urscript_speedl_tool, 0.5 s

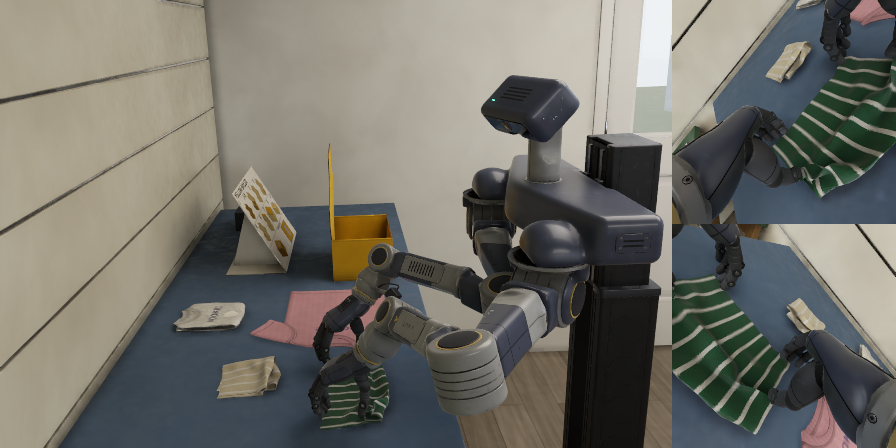R -16 697 1299, -2 100 0, -95 -2 -31, 53, tips 15 14 124, 21 81 126, 4 83 125, -12 80 122, -27 82 109. L -17 699 1102, -2 100 1, 94 2 -35, 56, tips 15 -11 124, 21 -82 126, 4 -82 125, -12 -83 122, -27 -85 109. Base. Camera 728, -1 29 96, 100 4 0

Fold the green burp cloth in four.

speedl(in_tool([0.000, 0.004, 0.037, -0.01, 0.00, -0.02]), a=5) # right
rq_move(108) # right
set_thumb([0.000, 0.000, 0.000]) # right
set_index([0.000, 0.000, 0.000]) # right
set_middle([0.000, 0.000, 0.000]) # right
set_ring([0.000, 0.000, 0.000]) # right
set_little([0.000, 0.002, 0.000]) # right
speedl(in_tool([0.002, -0.004, 0.032, 0.00, 0.00, 0.01]), a=5) # left
rq_move(105) # left
set_thumb([0.000, 0.000, 0.000]) # left
set_index([0.000, 0.000, 0.000]) # left
set_middle([0.000, 0.000, 0.000]) # left
set_ring([0.000, 0.000, 0.000]) # left
set_little([0.000, 0.000, 0.000]) # left
set_base([0.000, 0.000, 0.000])
